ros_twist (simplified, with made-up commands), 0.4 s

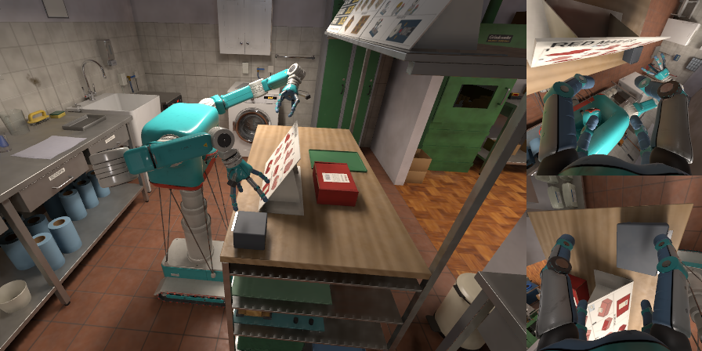R 388 -434 196, 43 1 -90, -64 71 -30, 126, tips 0 -73 123, 73 0 123, 0 72 123, -73 0 123. L 484 80 330, -21 -72 -66, 80 -52 31, 76, tips 0 45 123, 44 0 123, 0 -44 123, -44 0 123. Base. Camera 472 -1117 688, -6 85 -52, 100 9 3

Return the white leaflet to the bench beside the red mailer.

right_twist: {linear: {x: 0.000, y: 0.000, z: 0.000}, angular: {x: 0.00, y: 0.00, z: 0.00}}
right_gripper: {position: 0.126}
right_thumb: {thumb_x: 0.000, thumb_y: 0.000, thumb_z: 0.000}
right_index: {index_x: 0.000, index_y: 0.000, index_z: 0.000}
right_middle: {middle_x: 0.000, middle_y: 0.000, middle_z: 0.000}
right_ring: {ring_x: 0.000, ring_y: 0.000, ring_z: 0.000}
left_twist: {linear: {x: 0.000, y: 0.000, z: 0.000}, angular: {x: 0.00, y: 0.00, z: 0.00}}
left_gripper: {position: 0.075}
left_thumb: {thumb_x: 0.000, thumb_y: 0.000, thumb_z: 0.000}
left_index: {index_x: 0.000, index_y: 0.000, index_z: 0.000}
left_middle: {middle_x: 0.000, middle_y: 0.000, middle_z: 0.000}
left_ring: {ring_x: 0.000, ring_y: 0.000, ring_z: 0.000}
cmd_vel: {linear: {x: 0.000, y: 0.000}, angular: {z: 0.000}}
